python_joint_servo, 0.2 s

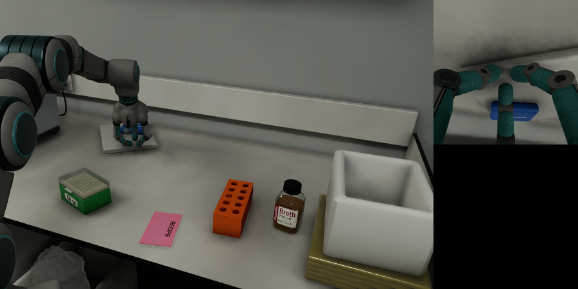R joints 24 47 11 52 2 50 -66, 736 -389 41, 32 -12 -94, 73 66 17, 17, tips 0 -19 179, 14 9 178, -16 9 179. Camera -427 -146 569, 82 -40 -42, -43 -90 3
arm.servo_j([0.423, 0.823, 0.201, 0.900, 0.035, 0.867, -1.144])
arm.gripper.move(0.017)
arm.move_thumb(0.000, -0.019, 0.179)
arm.move_index(0.014, 0.009, 0.178)
arm.move_middle(-0.016, 0.009, 0.179)

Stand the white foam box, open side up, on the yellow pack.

arm.servo_j([0.417, 0.814, 0.200, 0.905, 0.031, 0.875, -1.135])
arm.gripper.move(0.019)
arm.move_thumb(0.000, -0.018, 0.179)
arm.move_index(0.019, 0.008, 0.180)
arm.move_middle(-0.017, 0.009, 0.179)
